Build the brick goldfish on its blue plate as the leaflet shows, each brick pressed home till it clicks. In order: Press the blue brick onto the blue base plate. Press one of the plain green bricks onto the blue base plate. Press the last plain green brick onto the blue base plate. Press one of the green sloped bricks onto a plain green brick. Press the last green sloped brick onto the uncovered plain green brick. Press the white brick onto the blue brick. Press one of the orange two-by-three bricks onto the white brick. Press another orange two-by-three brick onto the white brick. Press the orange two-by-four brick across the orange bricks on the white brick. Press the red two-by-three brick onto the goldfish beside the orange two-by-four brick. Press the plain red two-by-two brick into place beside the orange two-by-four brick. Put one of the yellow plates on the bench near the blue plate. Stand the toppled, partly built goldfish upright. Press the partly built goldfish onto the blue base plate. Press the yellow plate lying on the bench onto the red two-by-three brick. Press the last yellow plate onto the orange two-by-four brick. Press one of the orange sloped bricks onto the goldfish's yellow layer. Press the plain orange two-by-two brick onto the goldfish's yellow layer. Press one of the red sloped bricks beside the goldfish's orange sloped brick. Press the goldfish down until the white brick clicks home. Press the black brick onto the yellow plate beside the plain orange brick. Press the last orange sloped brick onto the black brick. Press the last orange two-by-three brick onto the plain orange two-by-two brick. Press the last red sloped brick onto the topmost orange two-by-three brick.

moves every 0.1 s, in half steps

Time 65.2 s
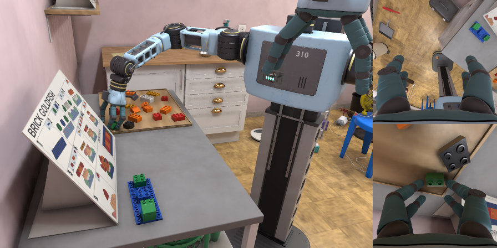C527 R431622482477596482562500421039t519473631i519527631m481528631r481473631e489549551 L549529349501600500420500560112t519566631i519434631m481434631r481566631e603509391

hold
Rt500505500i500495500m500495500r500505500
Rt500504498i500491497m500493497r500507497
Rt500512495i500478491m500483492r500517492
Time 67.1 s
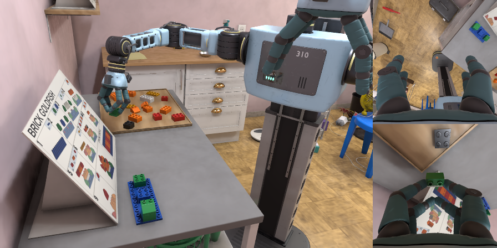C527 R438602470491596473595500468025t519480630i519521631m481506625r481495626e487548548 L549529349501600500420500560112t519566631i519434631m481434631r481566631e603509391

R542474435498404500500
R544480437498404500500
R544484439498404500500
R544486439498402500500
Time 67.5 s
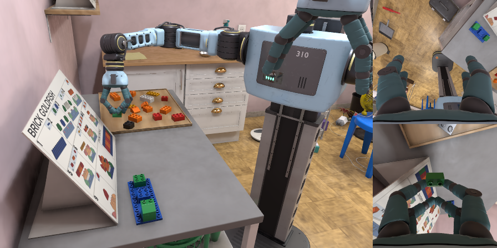C527 R444599460505596471598500518025t519480630i519521631m481506625r481495626e483548541 L549529349501600500420500560112t519566631i519434631m481434631r481566631e604509391

R542490441498402500500
R542492443500404500500e468494427 Le494502502
R540494443500404500500
R540496445500404500500
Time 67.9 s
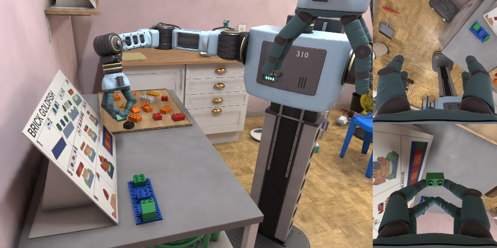C527 R451598451519595478576500565025t519480630i519521631m481506625r481495626e478548531 L549529349501600500420501560112t519566631i519434631m481434631r481566631e603509391

R538498447498404502500
R538500447498404502500
R538502447498404502500
R536504447500404500500
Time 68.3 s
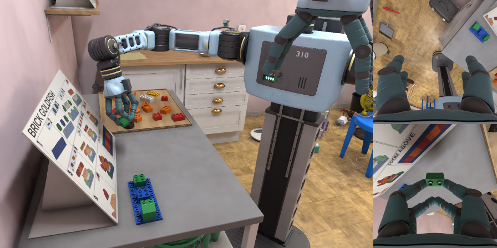C527 R456598443528596490534500594025t519480630i519521631m481506625r481495626e474547519 L549529349501600500420500560112t519566631i519434631m481434631r481566631e604509391

R534504449500404500500
R532506449500404500500
R532506449500404500500
R530508449500404502500e507494404
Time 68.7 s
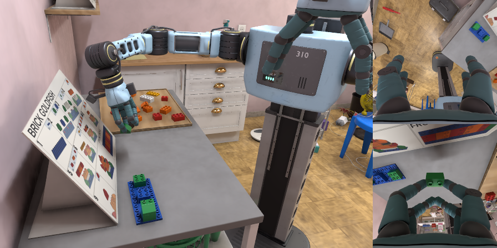C527 R461599436530595505484500599025t519480630i519521631m481506625r481495626e473548505 L549529349501600500420501560112t519566631i519434631m481434631r481566631e604509391

R530508449500404502500
R526510447498404502500
R526510447498402500500
R524514445500402500500
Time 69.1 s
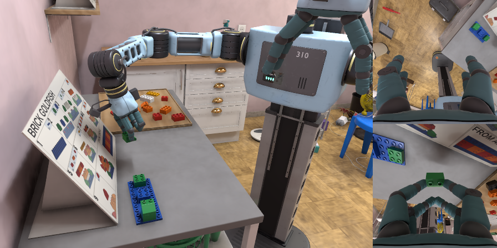C527 R464601428523596518437500578025t519480630i519521631m481506625r481495626e475547491 L549529349501600500420500560112t519566631i519434631m481434631r481566631e603509391

R524516445500404500500
R524516443500404502500
R522518443498404502500
R522520443498404502500
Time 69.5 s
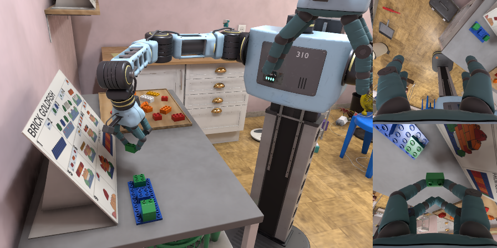C527 R467604419511595528407500536025t519480630i519521631m481506625r481495626e479547479 L549529349501600500420500560112t519566631i519434631m481434631r481566631e603509391

R520522443500404500500
R520522445500412500500
R518524449500420500500
R513524460498438502500
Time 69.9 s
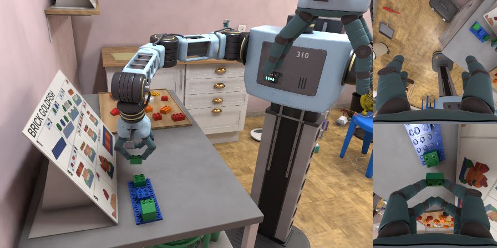C527 R469607410497595530401501489025t519480630i519521631m481506625r481495626e484548470 L550529349501600500420500560112t519566631i519434631m481434631r481566631e603509391

R511524472498454502500
R507516484
R504510492500486500500
hold
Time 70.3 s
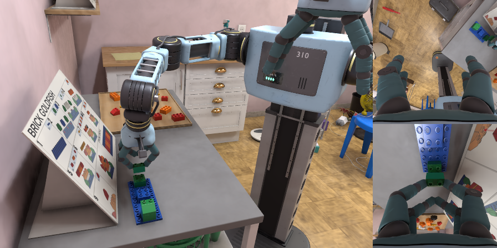C527 R470610406491595528405500470025t519480630i519521631m481506625r481495626e486549467 L550529349501600500420500560112t519566631i519434631m481434631r481566631e603509391

hold
hold
hold
R504512504496498502500
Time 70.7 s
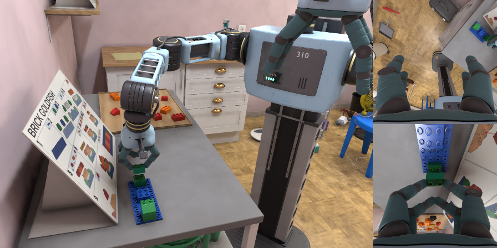C527 R470611406491595528405500468025t519480630i519521631m481506625r481495626e486550466 L550529349501600500420500560112t519566631i519434631m481434631r481566631e603509391

R504526504494496502500i501467484m500485492
R504534504494496502500
R502530502
R502522502
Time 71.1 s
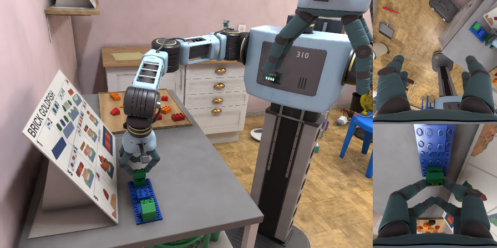C527 R471615406489596526406499467025t519480630i519521631m481505626r481495626e485551468 L549529349501600500420500560112t519566631i519434631m481434631r481566631e603509391

R502516502
R502510502
R502508502
R502512502
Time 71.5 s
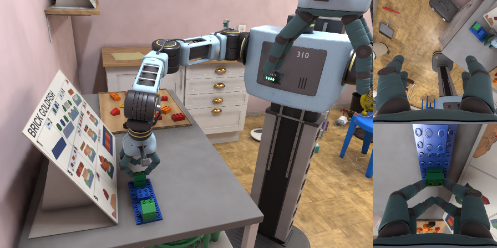C527 R471617406489596525406498467025t519480630i519521631m481505626r481495626e485552468 L550529349500600500420500560112t519566631i519434631m481434631r481566631e603509391

R502518502
R500522502
R500524504
hold
